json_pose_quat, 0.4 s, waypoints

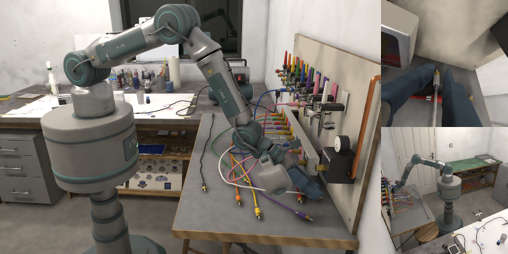R 788 -275 878, 76 -30 -58, -19 -95 24, 23. Base. Camera 545 -966 1363, -14 91 -38, 99 13 -4
{"arm": {"position": [0.788, -0.275, 0.878], "rotation": [0.151, 0.889, -0.032, 0.432], "gripper": 0.023}, "base": [0.000, 0.000, 0.000]}

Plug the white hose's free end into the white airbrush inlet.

{"arm": {"position": [0.788, -0.275, 0.864], "rotation": [0.151, 0.888, -0.028, 0.433], "gripper": 0.009}}
